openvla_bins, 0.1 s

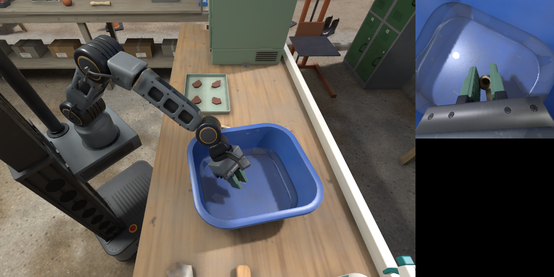R 95 132 646, 49 82 31, -67 58 -47, 19. Camera 677, -1 -64 -77

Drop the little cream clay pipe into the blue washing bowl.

128 128 128 128 128 128 115
